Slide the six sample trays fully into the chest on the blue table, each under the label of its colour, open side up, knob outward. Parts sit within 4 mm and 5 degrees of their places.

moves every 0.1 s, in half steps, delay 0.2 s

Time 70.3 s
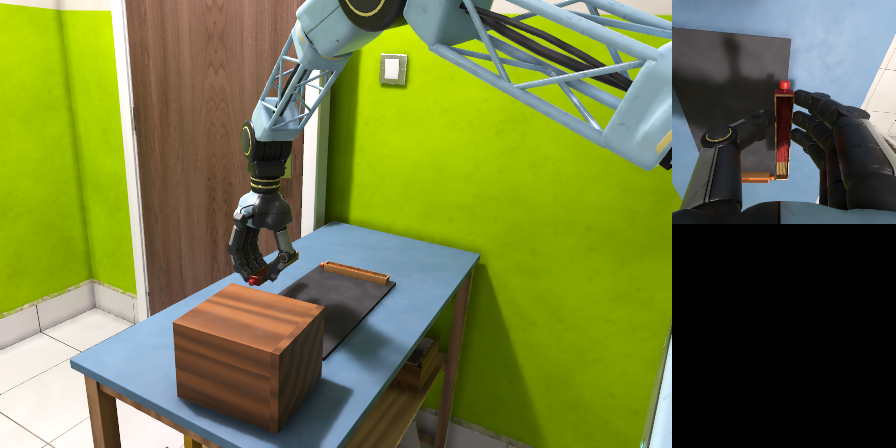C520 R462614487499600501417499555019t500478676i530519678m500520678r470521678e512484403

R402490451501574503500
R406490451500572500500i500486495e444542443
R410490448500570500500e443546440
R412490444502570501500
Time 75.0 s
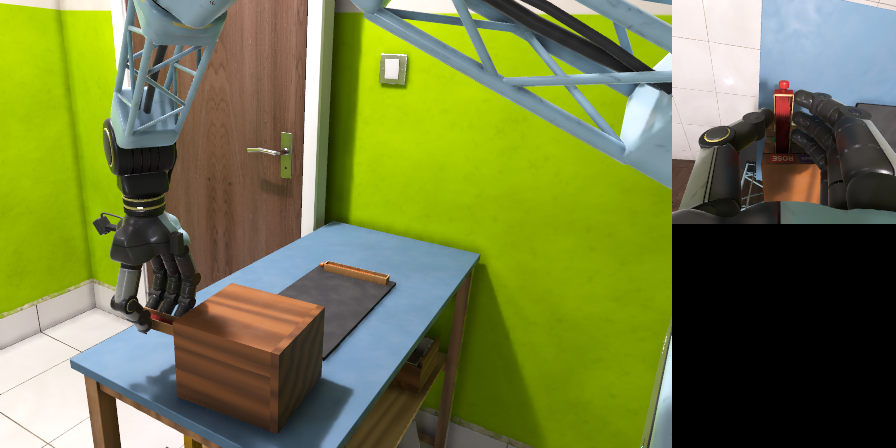C520 R432608428501600503540496591024t500475676i530521678m500522678r470522678e490476350

Rm500503500r500503500
Rt500499500i500503500
R497500501m500501500
R488500505t500499500i500502500m500502501r500501500
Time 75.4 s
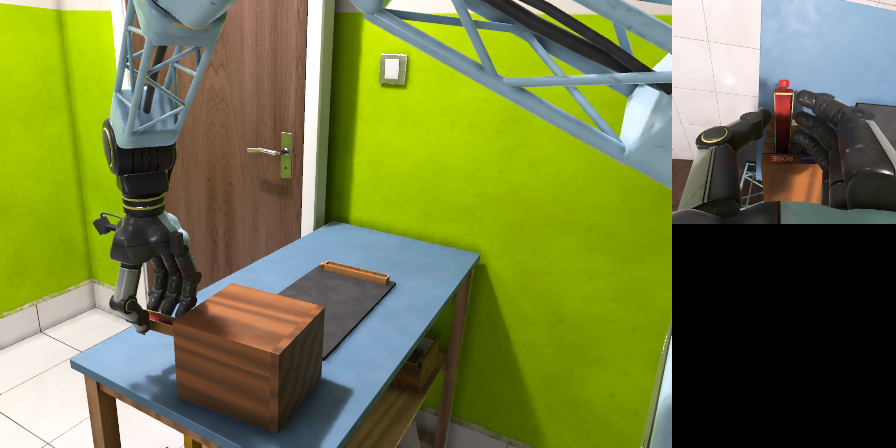C520 R432608428502600503540496591030t500471676i530525678m500525678r470526678e490476350

R472500511
R449500521t500500499m500501500
R428500531
R418500535
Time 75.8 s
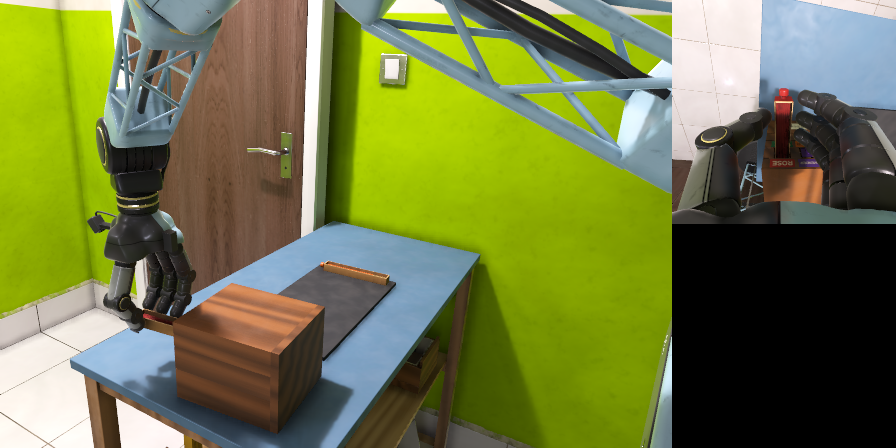C520 R427608430502600503540496591033t500471676i530526679m500527678r470527678e489480352

R420502529
R436504511499498502500
R454508493496498503500
R476508477496498504500
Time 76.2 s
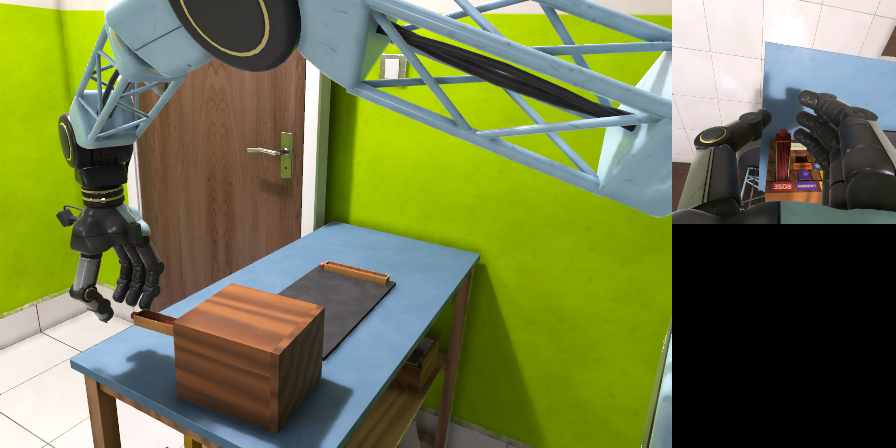C520 R411608436503600503540496592032t500471676i530527679m500527678r470527678e485494359

R497508470496496504500
R524504470
R545500473
R560496474e512444463
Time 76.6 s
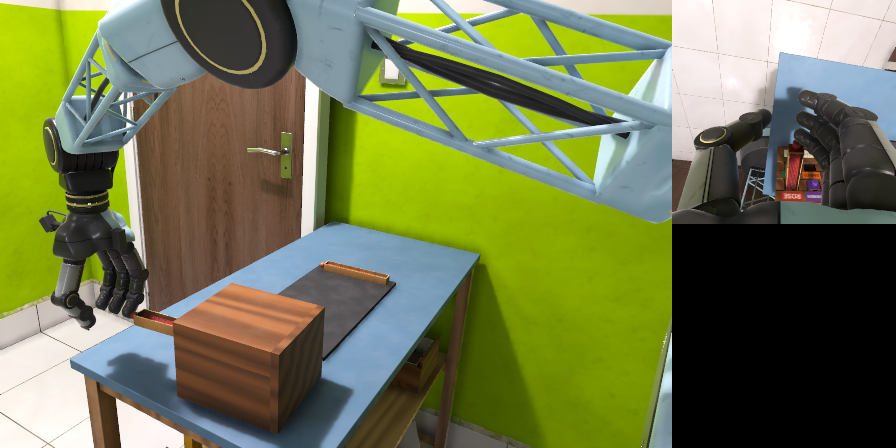C520 R410610430500600500538499592032t500471676i530527679m500527678r470527678e485492358

R565496472
R568496471
R565496472
R556498477
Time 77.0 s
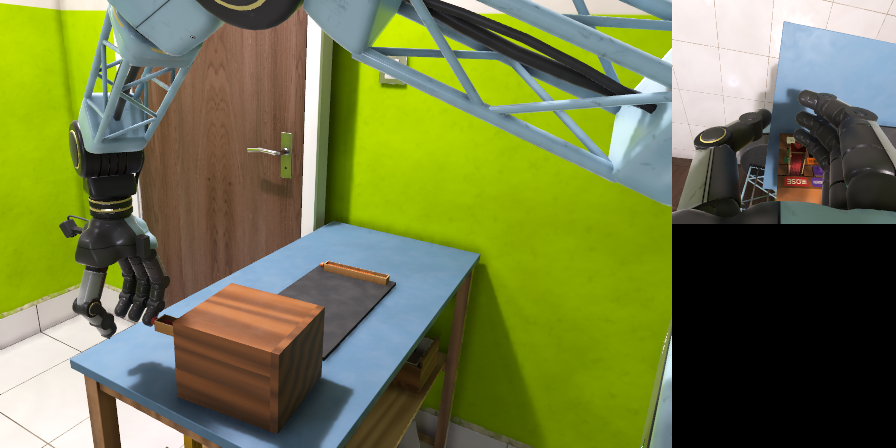C520 R423610425500600500538500592032t500471676i530527679m500527678r470527678e488480351

R540498482
R523500489
R513500496
hold
